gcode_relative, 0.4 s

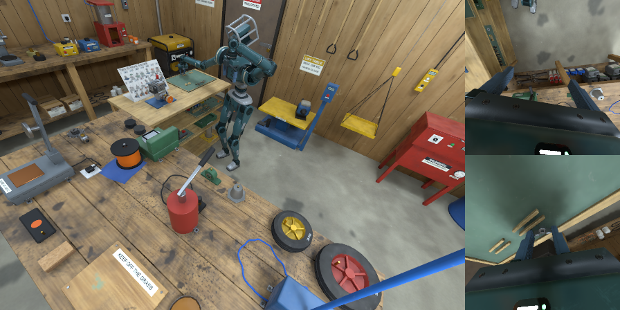R 224 -832 893, -4 -34 -94, 99 -13 1, 35. L 390 357 1351, 0 0 -100, 0 100 0, 110. Base. Camera 1167 1413 1887, -47 -54 -69, -82 56 12

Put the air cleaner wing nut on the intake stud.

T1 G91 G1 X-0.3 Y0.6 Z7.6 A0.0 B0.0 C0.0 S24.7
